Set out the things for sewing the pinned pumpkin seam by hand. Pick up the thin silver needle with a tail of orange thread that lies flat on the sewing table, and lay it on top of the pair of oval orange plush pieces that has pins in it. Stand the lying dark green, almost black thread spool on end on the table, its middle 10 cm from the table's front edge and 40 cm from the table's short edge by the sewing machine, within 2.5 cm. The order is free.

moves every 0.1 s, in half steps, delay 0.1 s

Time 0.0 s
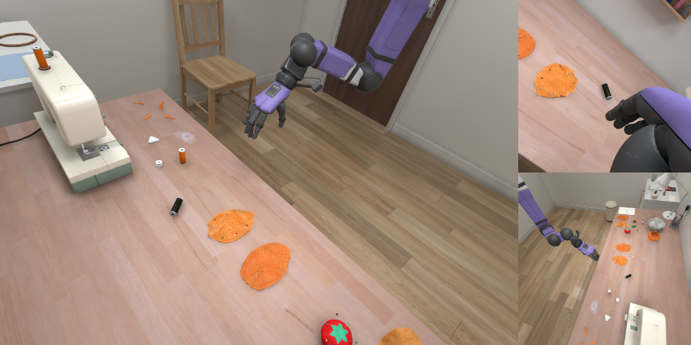C543 R521629435500600500423500436093t515490622i521603619m504605623r487605619l472601598e602600480

hold
Rm500499500
Ri498500500m500485501r500493502l500498501
Ri496500500m500461494r500464501l501481507
Ri495500500m501442477r501441485l504457503
Rm502447465r503437465l509439482
Rm502468470r505459461l509450468
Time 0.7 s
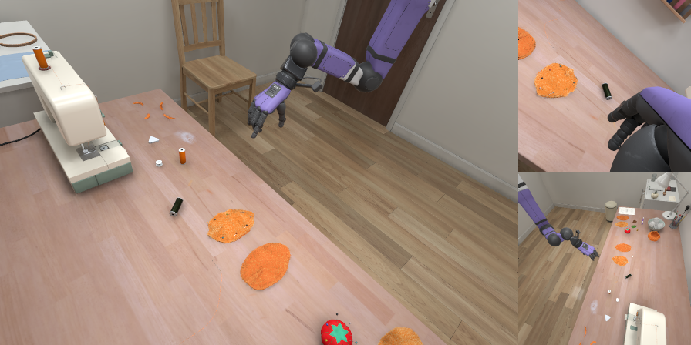C543 R521629435500600500423500436076t515490622i517603619m505558612r487560616l473573605e602600480

Ri499500500r503483470
Rm501497493r501497490l503491483
Rt500501500m500499497r500499493l502498494
R488496495499502503500t500509500i499492502l501499497
R473488487496504505500t500512500i499489503
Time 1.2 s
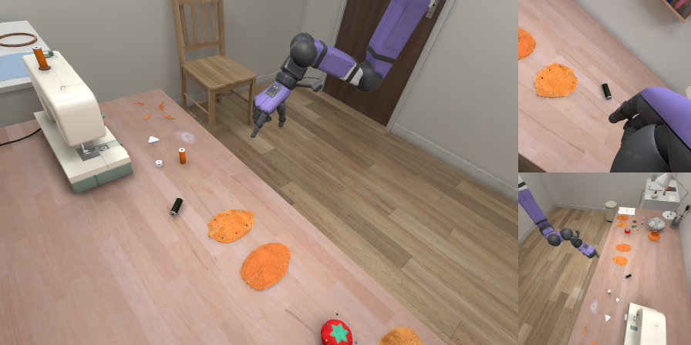C543 R521629435500600500423500437064t515491622i516603619m506537587r491532580l482533572e602600480

R452478477493508508500t500511500
R432468468491510514500t500509497i500493501
R422466462489512514500t500511489i500491494
R416464460489514517500t500511487i501487484
R414460459489514517500t501511487i501489484
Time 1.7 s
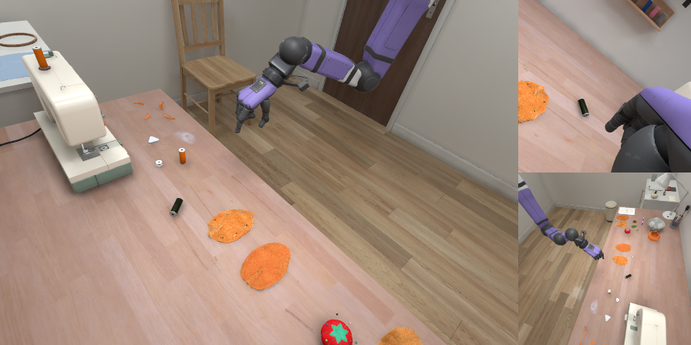C543 R505623427491599493418489443038t515509616i515587620m506536587r491532578l481532571e599599478

R416462460489514517500t502512491i502491489
R414460459490514519500t502511494i502490496
R416464460490514519500t501512497i501490499
R415464458489514517500t500512499i501488499
R415462461489514517500t500502499i500497499l501500500
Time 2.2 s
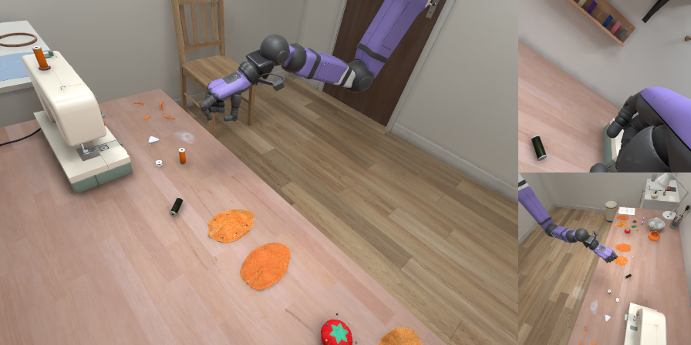C543 R482613416476596486415472455013t517526604i517571606m506536587r491532578l481532571e590597472

R415462458489514517500t500505497i501493496m500499497r500499496l501500497
R418464459489514517500t500500499i500496500m500500501r500499500l501500500
R430470464492512515500t500500501m500500501
R449478475495508512500t500501501i500498501r500500501
R470488486497504506500t500501500i500498499
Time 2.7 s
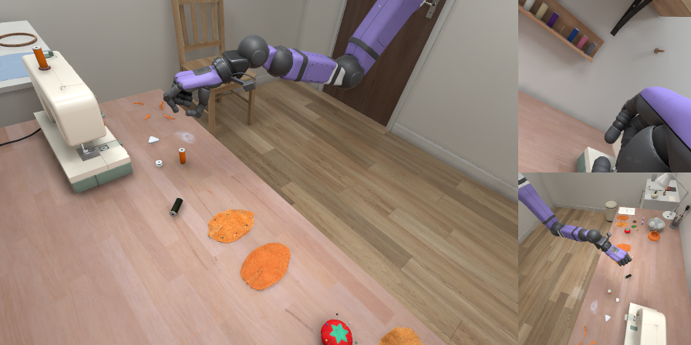C543 R462604406462591481415458468005t517530604i518563605m506536587r491531578l482532570e577591463

R488494495497502504500t501508496i502491495m500499497r500499497l501500498
Rt500502500i500499500m500501500r500500499l500500501
Rt500503499i500497499m500500499r500500498l501500500
Rt500498502i499505502m500501502r500501501l500501502
Rm500500501 B500505506
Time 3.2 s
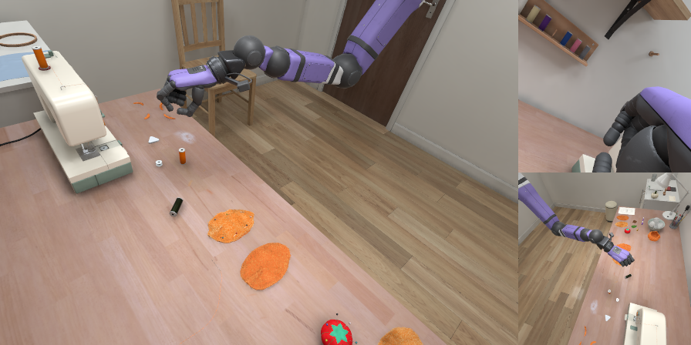C543 R459603405460589480416455470000t517535603i519559603m506536586r491531577l482532570e575589461

R500500500 B500517521
B500533539
B501545553
B502549557
B504543552
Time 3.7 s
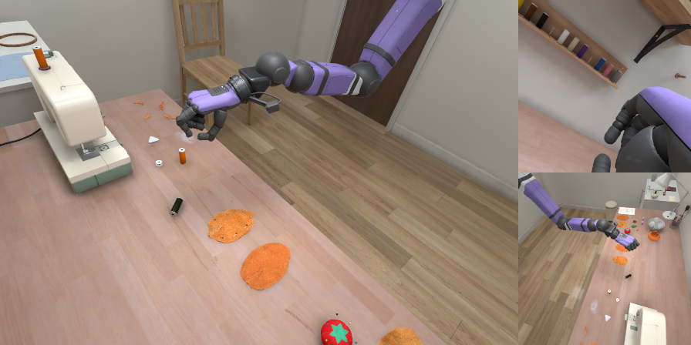C543 R478603376462589476420455460001t518533604i518562604m506536587r491532579l482533571e584589448

B504531538
B502514518
hold
hold
hold
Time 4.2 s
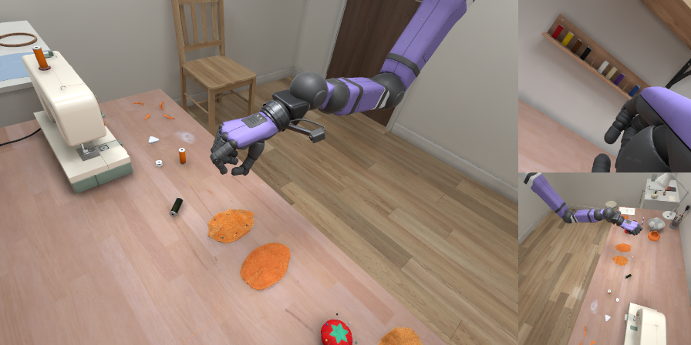C543 R494603355464589473424455453001t518533604i518562604m506536587r491532579l482533571e596589434

hold
hold
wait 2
R500506500
R500516500e500516500
R500528500e500530500
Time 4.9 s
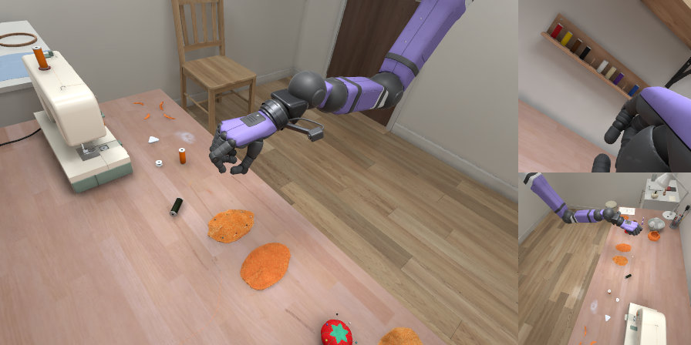C543 R494603355465589472424455453001t518533604i518562604m506536587r491532579l482533571e596589434

R500538500e500540500
R500546500e501542502
R500552500e501544502
R500550500e501544502
R500544500e500544500
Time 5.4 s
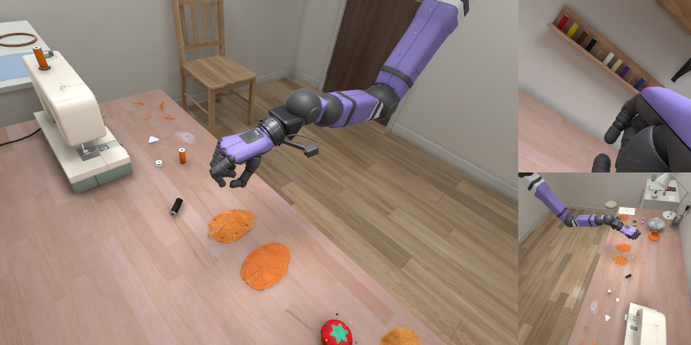C543 R494614355465589472424455453001t518533604i518562604m506536587r491532579l482533571e596599434

R500544500e500544500
R500544500e500544500
R500544500e500544500
R500544500e500544500
R500544500e500544500
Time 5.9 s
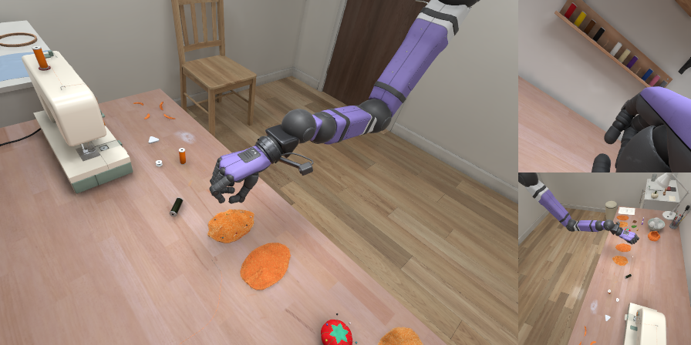C543 R494626355465589472424455453001t518533604i518562604m506536587r491532579l482533571e596610434

R500542500e500544500
R500540500e500544500
R500542500e500544500
R500544500e500544500
R500544500e500544500
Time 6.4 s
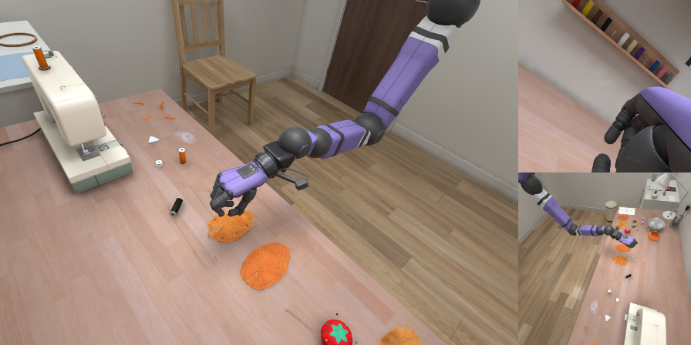C543 R494637355465589472424455453001t518533604i518562604m506536587r491532579l482533571e596622434

R500544500e500544500
R500536500e499542498
R500526500e499536498
Re499520498
hold
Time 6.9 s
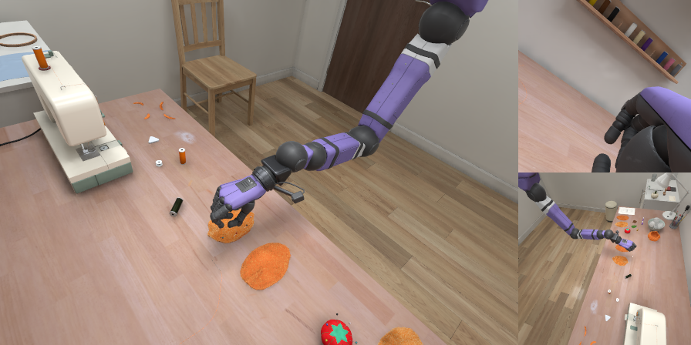C543 R494647355465589472424455453001t518533604i518562604m506536587r491532579l482533571e596633434

hold
hold
hold
R499508498504500495500
R495516496512500492500
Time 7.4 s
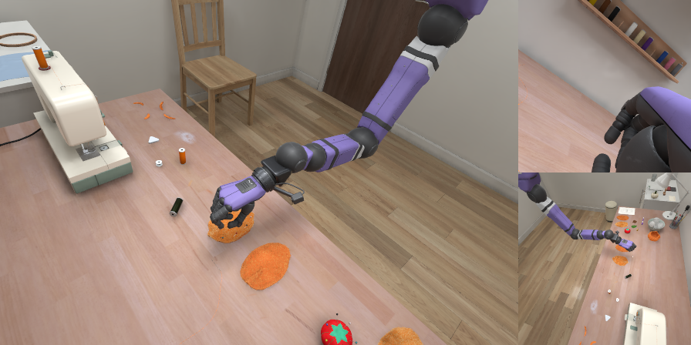C543 R494647355465590473424456453001t518533604i518562604m506536587r491532579l482533571e596633434

R491522491518500486500
R492530488522500482500
R491534491525502478500
R491534491527502477500
R490534489527500477500
